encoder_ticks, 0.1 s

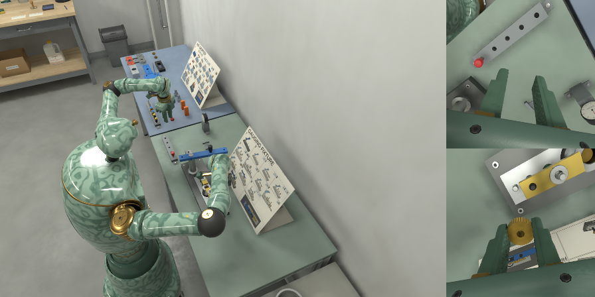R joints 120 36 -107 108 -106 98 -128, 468 -151 141, 0 -1 -100, 24 97 -1, 27. L joints 145 78 -116 119 151 -126 36, 385 378 212, 0 0 -100, 77 64 0, 30. Torso joints 282. Base. Camera 182 -898 1252, 26 65 -71, 92 -39 -2
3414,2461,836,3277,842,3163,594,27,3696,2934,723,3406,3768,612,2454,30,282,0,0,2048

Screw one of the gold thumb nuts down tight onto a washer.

3409,2395,866,3294,856,3155,595,17,3696,2934,723,3406,3768,613,2454,30,282,0,0,2048
